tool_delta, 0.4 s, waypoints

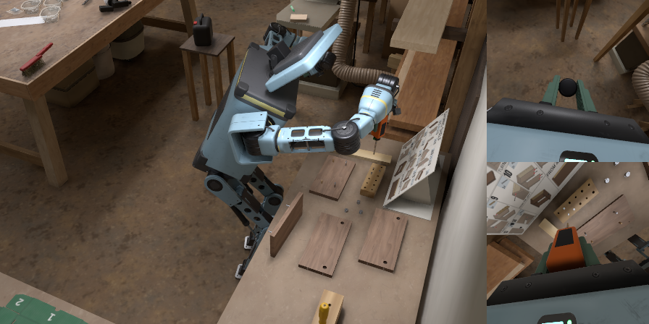R 497 1262 1555, -1 100 1, -81 0 -58, 42. L 286 1468 2295, -42 71 56, 81 0 59, 30. Base. Camera 2312, -3 68 73, 100 5 0

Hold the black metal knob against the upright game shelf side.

R503506510500500501490 L500500500500500500470 B500500500
